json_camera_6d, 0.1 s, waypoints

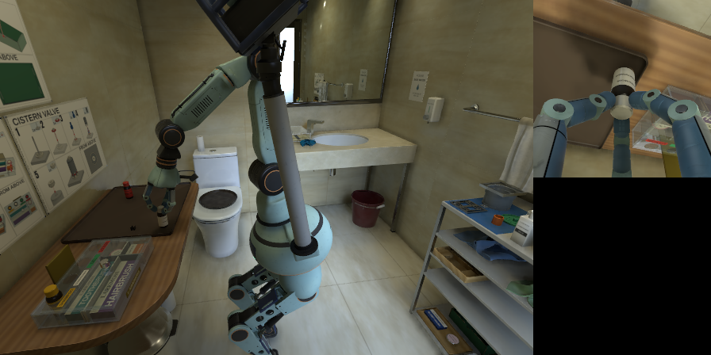R -345 99 830, -24 91 34, -9 33 -94, 18, tips 0 -16 146, 14 8 146, -16 9 146. Base. Camera 516, -2 -91 -41
{"arm": {"position": [-0.345, 0.099, 0.830], "rotation": [0.967, 0.256, 0.002, -0.085, 0.329, -0.940], "gripper": 0.018, "thumb": [0.000, -0.016, 0.146], "index": [0.014, 0.008, 0.146], "middle": [-0.016, 0.009, 0.146]}, "base": [0.000, 0.000, 0.000]}

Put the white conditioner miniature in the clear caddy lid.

{"arm": {"position": [-0.351, 0.082, 0.811], "rotation": [0.967, 0.255, 0.011, -0.076, 0.329, -0.941], "gripper": 0.003, "thumb": [0.000, -0.007, 0.141], "index": [0.001, 0.001, 0.138], "middle": [-0.003, 0.001, 0.139]}, "base": [0.000, 0.000, 0.001]}
